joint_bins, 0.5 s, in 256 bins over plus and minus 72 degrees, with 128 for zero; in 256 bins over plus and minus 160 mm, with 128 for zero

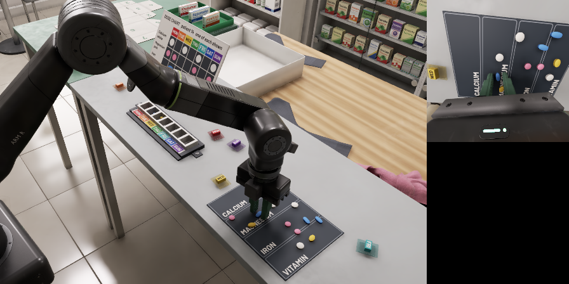R joints 29 58 61 0 61 -33, 579 -362 20, 0 0 -100, 7 -100 0, 20. Torso joints 461. Base. Camera 80 -722 729, 54 55 -64, 71 -70 -1

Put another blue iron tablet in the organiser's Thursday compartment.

128 128 128 128 128 129 20 128 128 128 128
